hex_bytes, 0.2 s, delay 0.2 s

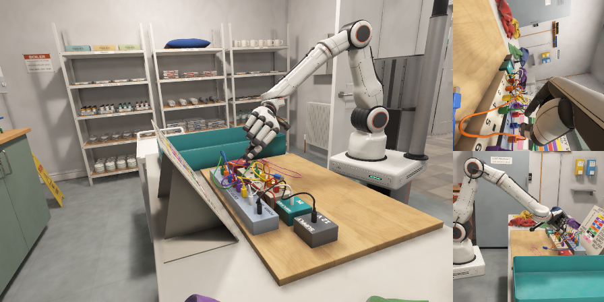R 60 253 787, -64 69 -34, 21 -27 -94, 6, tips 21 47 176, 22 86 178, 9 62 105, -14 57 94, -30 56 84. Base. Camera 388, -2 29 96, 100 6 0

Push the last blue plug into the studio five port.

89C7987598A398F966F54800800800800800800800800800800800800800800800800800800
